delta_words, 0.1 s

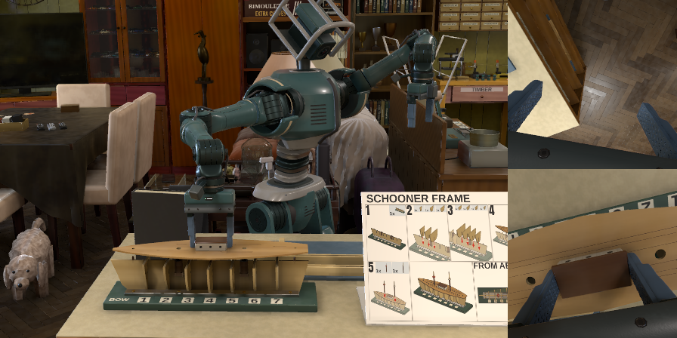R -107 522 1361, 0 99 -11, -100 1 6, 74. L 518 350 1942, 0 100 0, 64 0 77, 110. Base. Camera 667, 0 25 97, 100 2 0

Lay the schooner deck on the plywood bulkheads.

R down 5 near 2 tipaway 0 close 10 L right 0 B500500500
